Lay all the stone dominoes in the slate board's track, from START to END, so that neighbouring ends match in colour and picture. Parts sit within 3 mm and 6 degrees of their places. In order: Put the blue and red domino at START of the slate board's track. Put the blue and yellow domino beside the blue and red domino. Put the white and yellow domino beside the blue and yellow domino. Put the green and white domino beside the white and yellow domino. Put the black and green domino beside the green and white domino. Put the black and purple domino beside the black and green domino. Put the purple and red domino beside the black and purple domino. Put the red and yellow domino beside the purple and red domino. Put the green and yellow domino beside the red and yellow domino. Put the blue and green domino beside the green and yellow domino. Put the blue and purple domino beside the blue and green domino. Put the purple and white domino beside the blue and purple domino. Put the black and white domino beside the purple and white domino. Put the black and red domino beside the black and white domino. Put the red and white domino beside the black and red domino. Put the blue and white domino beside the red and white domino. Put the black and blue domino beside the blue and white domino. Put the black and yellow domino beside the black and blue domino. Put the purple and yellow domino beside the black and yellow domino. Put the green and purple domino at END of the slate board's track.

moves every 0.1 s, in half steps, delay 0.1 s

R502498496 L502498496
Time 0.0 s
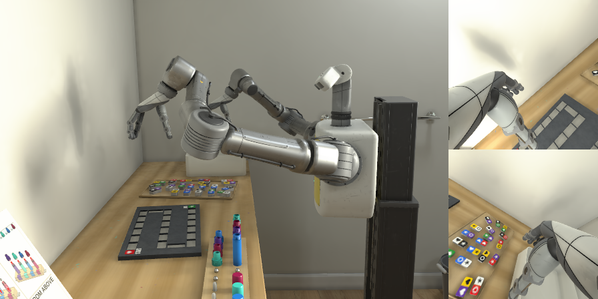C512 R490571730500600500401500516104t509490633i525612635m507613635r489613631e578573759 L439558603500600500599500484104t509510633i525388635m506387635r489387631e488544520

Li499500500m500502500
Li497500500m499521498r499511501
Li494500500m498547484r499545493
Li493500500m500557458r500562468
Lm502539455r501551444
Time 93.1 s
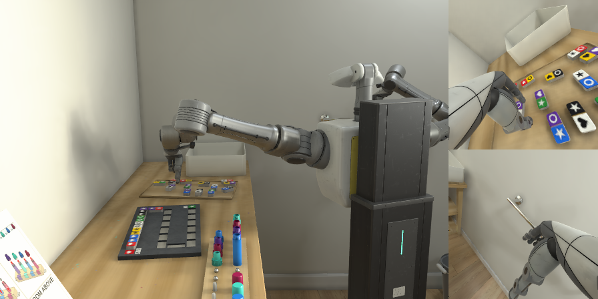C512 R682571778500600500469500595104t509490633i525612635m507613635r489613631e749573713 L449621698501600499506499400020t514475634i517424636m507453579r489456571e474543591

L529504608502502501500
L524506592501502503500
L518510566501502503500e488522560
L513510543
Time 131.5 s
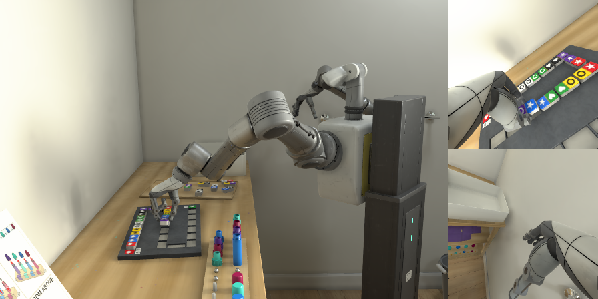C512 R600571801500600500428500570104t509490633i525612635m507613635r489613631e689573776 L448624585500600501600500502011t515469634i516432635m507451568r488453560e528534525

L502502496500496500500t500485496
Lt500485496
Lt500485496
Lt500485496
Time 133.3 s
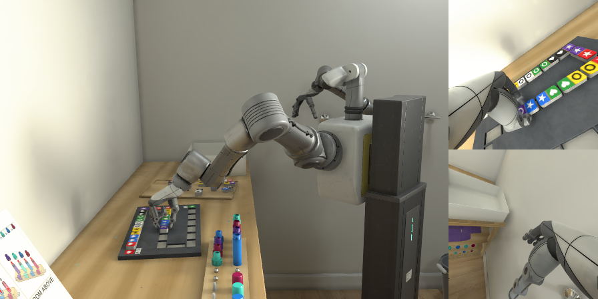C512 R600571801500600500428500570104t509490633i525612635m507613635r489613631e689573776 L448629583500600500600500507011t515468634i516432635m507451568r488453560e525536526

Lt500496499i501504499
Lt500501500i500499500
hold
Li500499500
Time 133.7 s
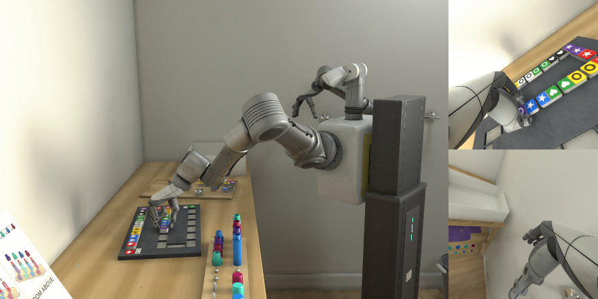C512 R600571801500600500428500570104t509490633i525612635m507613635r489613631e689573776 L448629583500600500600500507013t515470634i517430635m507451568r488453560e525536526

Lt500501500
Lt500503500i500497500
Lt499504500i499496500
Lt500503500i500496500m500501502r500501502
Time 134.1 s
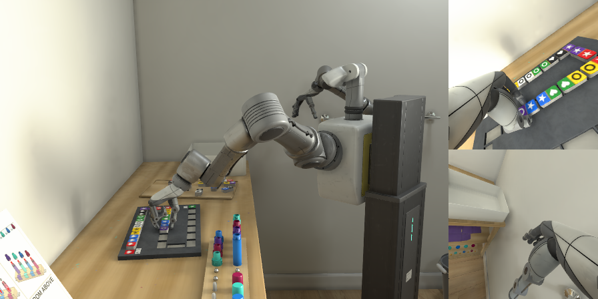C512 R600571802500600500428500570104t509490633i525612635m507613635r489613631e689573776 L448629583500600500600500507016t515472634i517428635m507451568r488453560e525536526

Lt500501500m500501506r500502505
Lm500502508r500501506
Li500499500m500501508r501501506
L501496498m499500506r501501505
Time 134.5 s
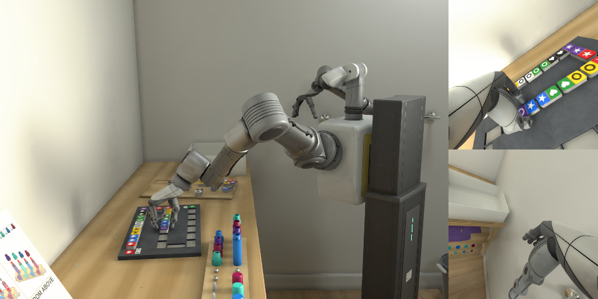C512 R600571801500600500428500570104t509490633i525612635m507613635r489613631e689573776 L448629583500600500600500507019t515474634i517425635m507453574r488455565e525536526

L501492498m499500502r500501504
L501488498m500500502
L502480501
L502472505
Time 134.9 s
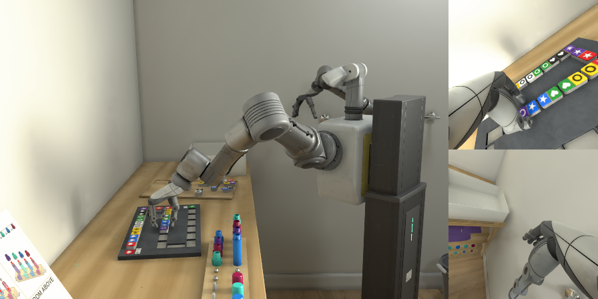C512 R600571801500600500428500570104t509490633i525612635m507613635r489613631e689573776 L447627583500600500600500507019t515474634i517424635m507454579r489456571e526535526

L500468524500504500500
L497468549499506502500
L495478582499510502500
L494490605500512500500
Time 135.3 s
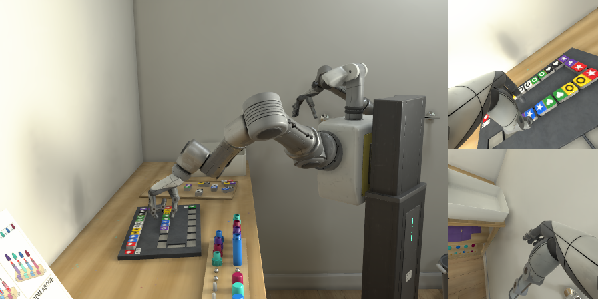C512 R600571801500600500428500570104t509490633i525612635m507613635r489613631e689573776 L447621591499600500600501504019t515474634i517424635m507454580r489456571e525535526

L492498622500514500500
L490498632500514500500
L490498636500514500500
L490498636500514500500
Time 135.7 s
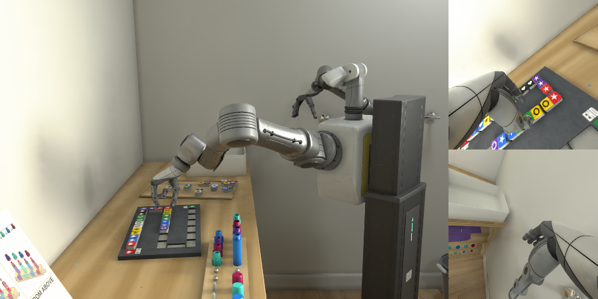C512 R599571802500600500428500570104t509490633i525612635m507613635r489613631e689573776 L445621616500600500600500495019t515474634i517424635m507454580r489456571e508542535

L492498637500516500500
L492498637502516501500e416536596
L493498635502516501500
L493498635502516501500r500501501
